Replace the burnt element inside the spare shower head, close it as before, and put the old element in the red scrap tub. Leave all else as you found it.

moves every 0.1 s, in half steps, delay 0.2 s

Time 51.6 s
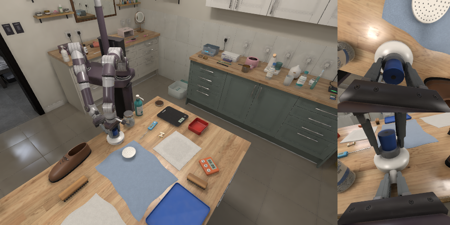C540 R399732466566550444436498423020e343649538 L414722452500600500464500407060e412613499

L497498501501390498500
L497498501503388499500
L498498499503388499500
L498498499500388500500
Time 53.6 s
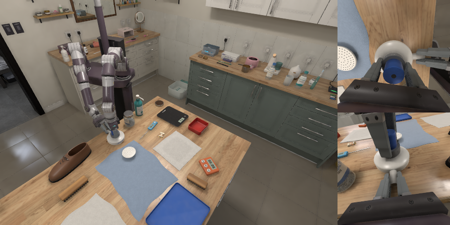C540 R400732466566550444437498423020e343649538 L414722452500600500438500579060e412612499

L499498504500412500500
L499498504500458500500
hold
hold
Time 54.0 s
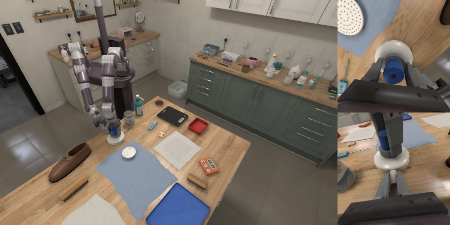C540 R399732466566550444437497423020e343649538 L414722452500600500402500520060e412612499

L499498502499546502514
L499498502499592502500
L499498504499610502500
L497498503500612500500
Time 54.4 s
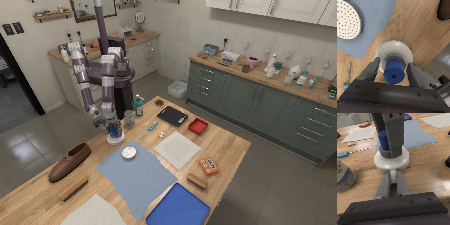C540 R399732466566550444437497423020e343649538 L414722452500600500409500541074e412612499

L497498501500612500500
L499498502499612502500
L499498504499612502500
L499496504500612500500
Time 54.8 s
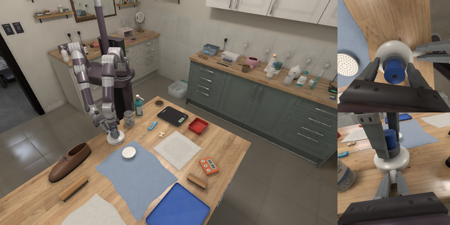C540 R399732466566550444437497423020e343649538 L414722452500600500469500595074e412612499

L499496502500612500500
L499498502499612502500
L499498502499614502500
L499498504500614500500
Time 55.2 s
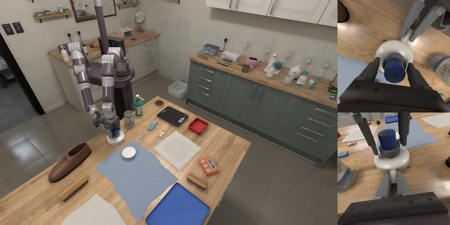C540 R399732466566550444437497423020e343649538 L414722452500600500549500587074e412612499

L497498501500612500500
L497498501500612500500
L499498502499610502500
L499498504499612502500
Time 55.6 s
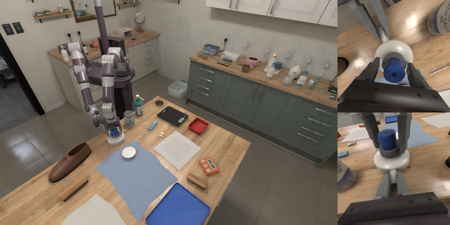C540 R399732466566550444437497423020e343649538 L414722452500600500598500521074e412613499

L499498504500612500500
L499496502498612499500
L499496502499612502500
L499498504499612502500
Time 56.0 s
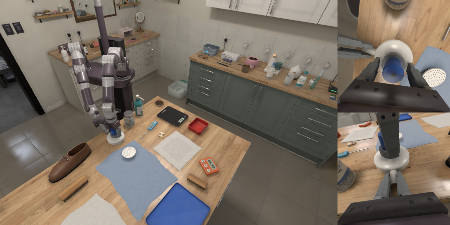C540 R399732466566550444437497423020e343649538 L414722452500600501581500442074e412613499

L499498502500612500500
L497498501498612499500
L497498501497612501500
L499498504499612502500
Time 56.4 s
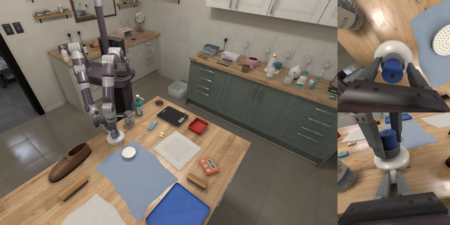C540 R399732466566550444437497423020e343649538 L414722452500600501511501401074e412613499

L499498504500612500500
L499498502500612500500
L499496502499612502500
L499496502499604502500
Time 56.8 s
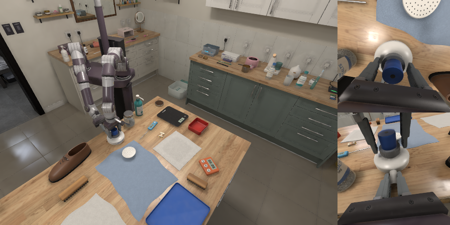C540 R399732466566550444437497423020e343649538 L414722452500600501434500425074e412613499

L499498502498566499500
hold
L497498503500504500500
hold
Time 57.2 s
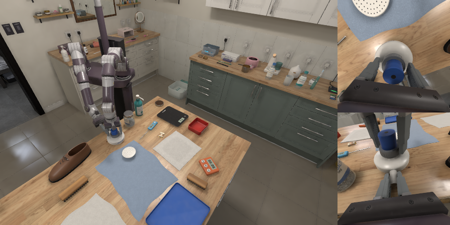C540 R399732466566550444437497423020e343649538 L414722452500600500403500477074e412613499

hold
L499496502500452500460
L499496502500406500460
L499498502501388498460
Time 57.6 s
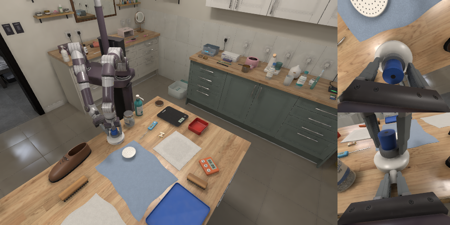C540 R399732466566550444437497423020e343649538 L414722452500600501404500473074e412613499

L499498502501388498490
L497498501501388498490
L497498501501388498490
L497498501501388498500
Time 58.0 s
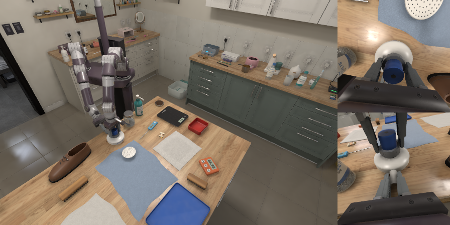C540 R399732466566550444436498423020e343649538 L414722452500600500454500411061e412612499

L497498501501388498500
L497498501501388498500
L497498501503386499500
L497498501502386501500
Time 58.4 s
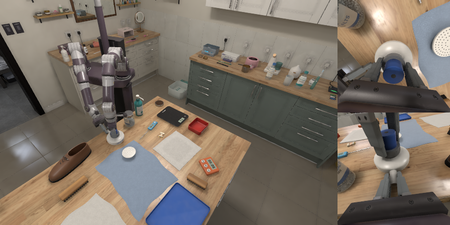C540 R399732466566550444436498423020e343649538 L414722452500600500535500406061e412612499

L498498499500388500500
L498498499500388500500
L498498499500388500500
L500498500500388500500
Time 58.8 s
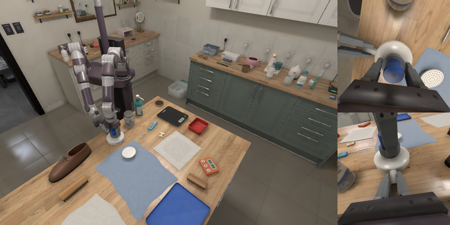C540 R399732466566550444436498423020e343649538 L414722453500600500593500463061e412612499

L500498500500388500500
L500498500499388497500
L500498500499388497500
L500498500499388497500
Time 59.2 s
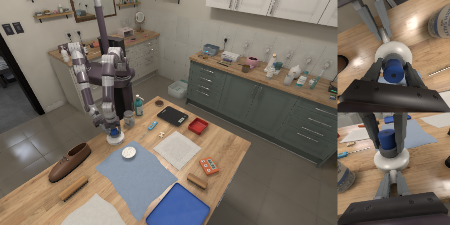C540 R399732466566550444436497423020e343649538 L413721452500600501590500544061e412612499

L502498501501388498500
L502498501501388498500
L502498501501388496500
L501498503501388496500
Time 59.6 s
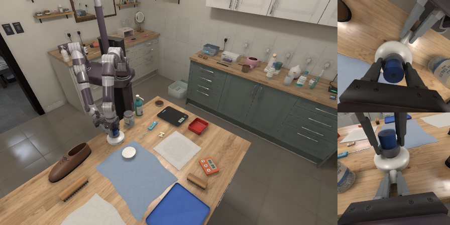C540 R400732466566550444436498423020e343649538 L413721452499600500527500596061e412612499

L501498503501388498500
L501498503503388499500
L501498503503388499500
L499498504503388499500
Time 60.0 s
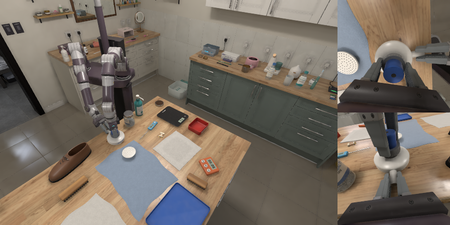C540 R400732466566550444437497423020e343649538 L414721452500600499446500584061e412612499

L499498504502394501500
L499498504500434500500
L499498504500476500500
hold
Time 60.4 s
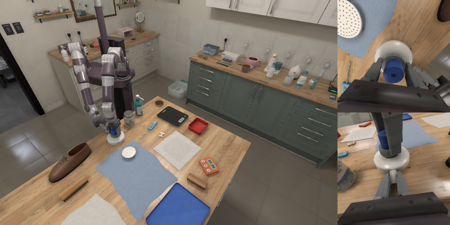C540 R399732466566550444437497423020e343649538 L414721452500600500403500523061e412612499

hold
L499498502500544500513
L499498502499590502500
L499498502499610502500
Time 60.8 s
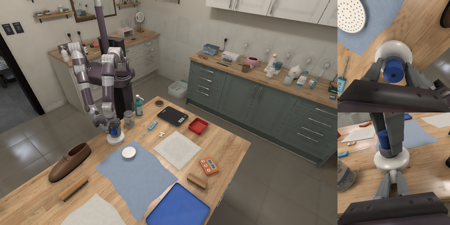C540 R399732466566550444437497423020e343649538 L414721452500600500402500522061e412612499

L499498502500610500500
L497498503500610500500
L497498503499610502500
L499498502499610502500
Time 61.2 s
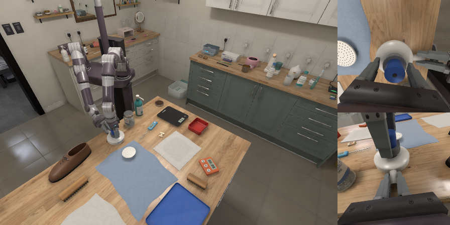C540 R399732466566550444437497423020e343649538 L414721452500600500448500585074e412612499

L499496502500610500500
L499496502500608500500
L499498504500602500500
L499498504500564500500
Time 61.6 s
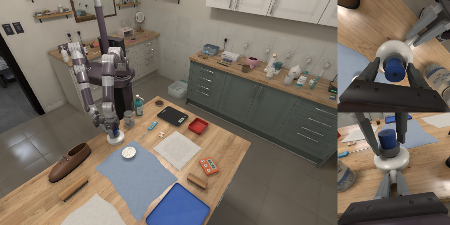C540 R399732466566550444437497423020e343649538 L414721452500600500526500596074e412612499

L497498501500522500500
hold
L499498502500500500500
hold
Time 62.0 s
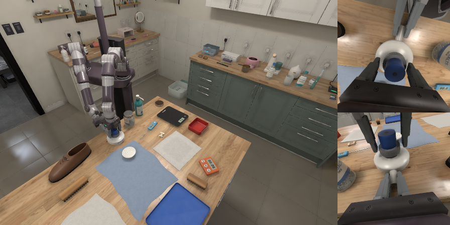C540 R399732466566550444437497423020e343649538 L414721452500600500561500579074e412612499

hold
L499496504500454500460
L499496504500408500460
L497496501500392500460
L497496501501390498490
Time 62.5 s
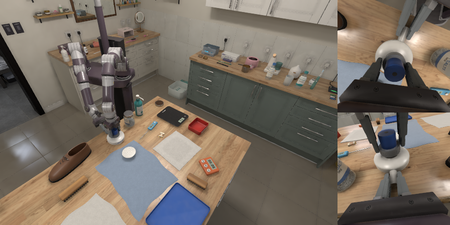C540 R399732466566550444437497423020e343649538 L414721452500600501542500591061e412612499

L497496501501390498490
L497496501501390498490
L497496501501390498500
L498496499500390500500
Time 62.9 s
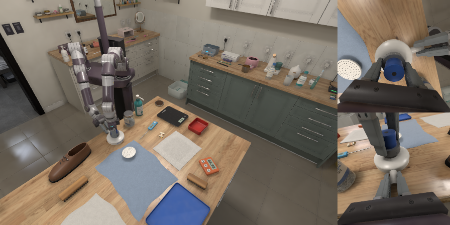C540 R399732466566550444436498423020e343649538 L414721452500600501462499593060e412612499

L498496499500390500500
L500494500499398497500
L500494500499436497500
hold
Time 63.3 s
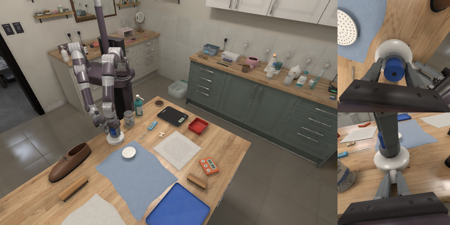C540 R399732466566550444436497423020e343649538 L414721452499600501407499536060e412612499

hold
hold
R499498504500498500521 L498496499498500499510
L498496499498500499506
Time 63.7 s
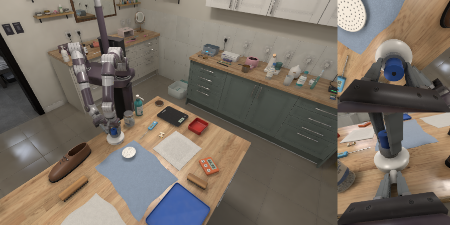C540 R399732466566550444436497423020e343649538 L414721452500600501402500517060e412611499

L499498502
hold
R499496504 L499496502
R499492504 L499490502
R497482503 L499484504
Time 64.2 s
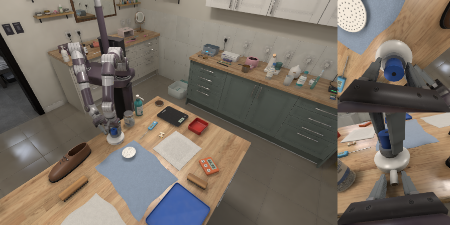C540 R399732466566550444437497423041e343649538 L414721452500600501401500517066e412611499

R496472507 L499476504
R490464511500498500500 L497476503
R485452514 L497484503
R483452513 L499492502
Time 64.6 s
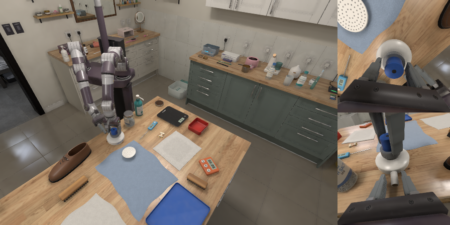C540 R399729467566550444437497423041e342646539 L414718452500600500402500517066e412609500

R486464512
R491478510
hold
hold
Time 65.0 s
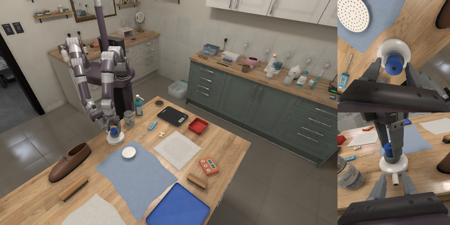C540 R396720469567550445437497422041e340637541 L414716452500600501402500517066e412608501

hold
R499498502501500498540 L497498503500500500460
R499498502501500498540 L497496503500500500460
R499498504500500500527 L499496502500500500460
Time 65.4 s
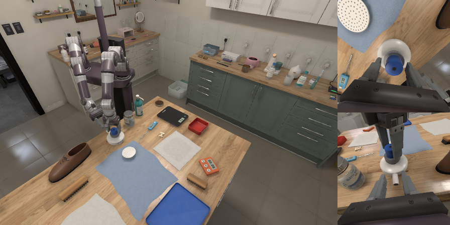C540 R396719469567550445438497422041e340636542 L414716452500600501402500517066e412608501

L499498502500500500490
L499498502500500500490
L499498502498500499490
R501496498499500497500 L499492502
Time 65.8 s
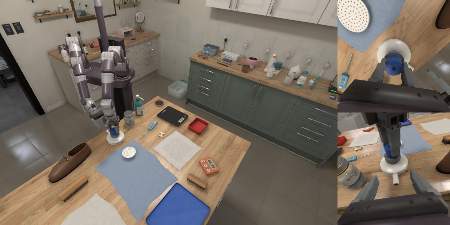C540 R396719469567550445438498422086e340636542 L414716452500600501402500517043e412608501

R506494496497500495500 L499480504
R512494489494498492500 L499464504
R520492483490498486500 L497448503502500501500
R523488480489498482500 L497436501
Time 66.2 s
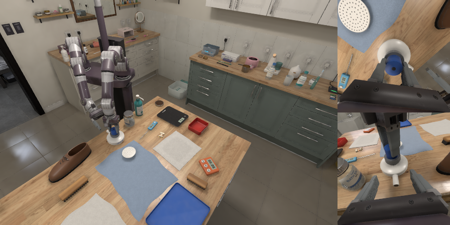C540 R396719469568549445438498422086e340637541 L414714452500600500402500517043e412607502

R525488481489498482500 L499432504502502501500
R521490482490498484500 L506438506502514501500
R514494490493498489500 L520450511500532500500
R506496496496500494500 L537468516500558500500
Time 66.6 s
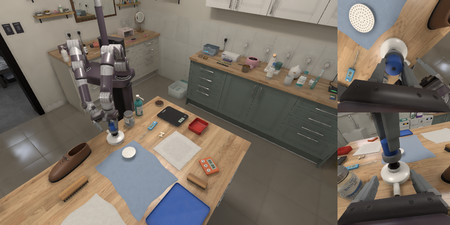C540 R401717464573537443439500421086e341643539 L414702452500600501402500518043e412600506

L551484523499586502500
R499496502 L560496528499604502500
L559504526500608500500
L553518524500608500500
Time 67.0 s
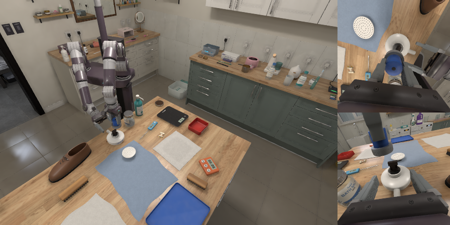C540 R403717462576531442439501421086e341647538 L421695455499600501417499556043e416595510

L544534519498610499500
L539548517497610501500
L534556518498608499500
L535560516498610499500
